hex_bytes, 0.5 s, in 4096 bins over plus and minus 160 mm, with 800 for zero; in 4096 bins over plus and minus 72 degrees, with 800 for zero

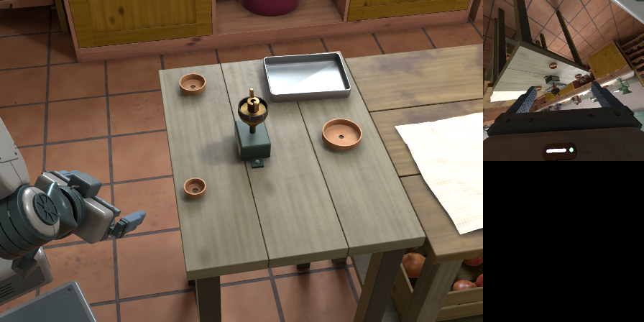R -200 735 607, 24 66 71, -85 -21 48, 110. Camera 934, 0 73 68, 100 -1 0

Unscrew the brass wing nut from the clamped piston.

7417BD9D173196F622000
